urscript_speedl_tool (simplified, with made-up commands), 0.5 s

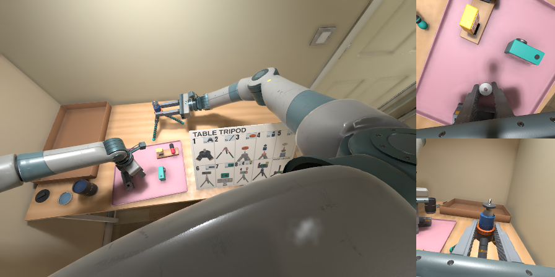R -255 673 539, -99 14 -10, -10 0 100, 40. L -333 795 251, 0 100 0, 71 0 -71, 30. Base. Camera 1611, 0 87 49, 100 0 0

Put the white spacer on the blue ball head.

right: speedl(in_tool([0.000, 0.000, 0.000, 0.00, 0.00, 0.00]), a=5)
right: rq_move(194)
left: speedl(in_tool([0.038, -0.020, -0.087, 0.00, 0.00, -0.16]), a=5)
left: rq_move(208)
set_base([0.000, 0.000, 0.000])
